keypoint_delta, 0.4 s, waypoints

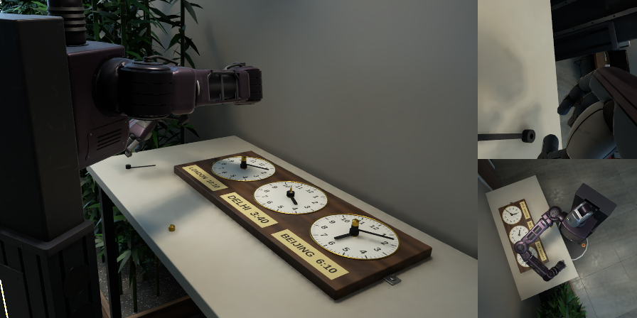R -280 430 1130, -43 89 13, -29 0 -96, 14, tips 14 21 91, 14 59 92, 5 36 62, -8 34 55, -18 33 50. Base. Camera 474, 1 36 93, 100 -3 0

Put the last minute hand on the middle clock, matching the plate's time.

R480543505501501505499501496t500500500i500500500m500500500r500499499l500500500 B500500500
